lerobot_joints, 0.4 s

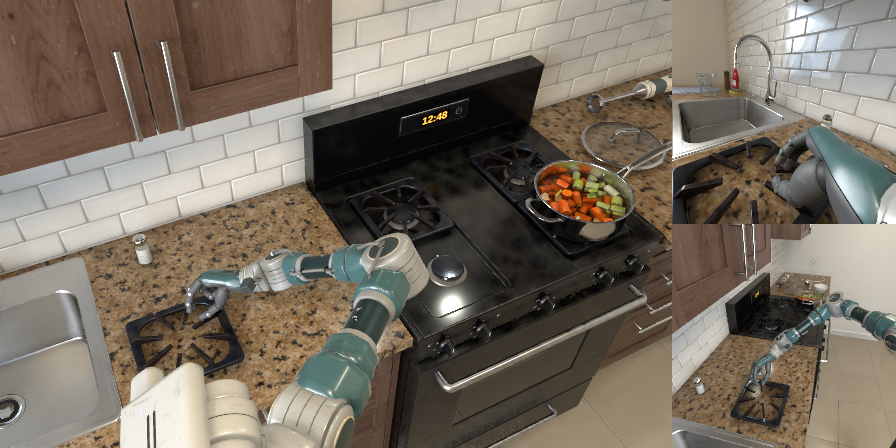R joints -7 89 -26 87 10 25 104, 502 -432 66, 31 55 -78, 95 -9 31, 14, tips 15 34 124, 23 62 125, 6 62 125, -10 40 65, -22 39 59. Torso joints 779. Base. Camera -160 188 1166, 33 -64 -70, -89 -45 0
{"j1.pos": -7.1, "j2.pos": 89.0, "j3.pos": -25.8, "j4.pos": 87.4, "j5.pos": 10.1, "j6.pos": 25.1, "j7.pos": 103.7, "grip.pos": 14, "thumb_x.pos": 15.3, "thumb_y.pos": 33.5, "thumb_z.pos": 123.7, "index_x.pos": 23.5, "index_y.pos": 62.4, "index_z.pos": 124.9, "middle_x.pos": 6.5, "middle_y.pos": 62.4, "middle_z.pos": 124.7, "ring_x.pos": -9.9, "ring_y.pos": 40.1, "ring_z.pos": 65.3, "little_x.pos": -21.5, "little_y.pos": 39.1, "little_z.pos": 58.9, "t1.pos": 779.2, "forward.pos": 0.0, "left.pos": 0.0, "turn_left.pos": 0.0}

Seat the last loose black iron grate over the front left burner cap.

{"j1.pos": -7.6, "j2.pos": 89.4, "j3.pos": -25.9, "j4.pos": 87.7, "j5.pos": 11.8, "j6.pos": 25.1, "j7.pos": 102.3, "grip.pos": 20, "thumb_x.pos": 14.6, "thumb_y.pos": 29.7, "thumb_z.pos": 124.6, "index_x.pos": 24.2, "index_y.pos": 64.7, "index_z.pos": 125.3, "middle_x.pos": 6.5, "middle_y.pos": 63.9, "middle_z.pos": 125.2, "ring_x.pos": -10.0, "ring_y.pos": 40.2, "ring_z.pos": 65.9, "little_x.pos": -21.1, "little_y.pos": 39.1, "little_z.pos": 58.9, "t1.pos": 779.2, "forward.pos": -0.1, "left.pos": -0.1, "turn_left.pos": 0.0}
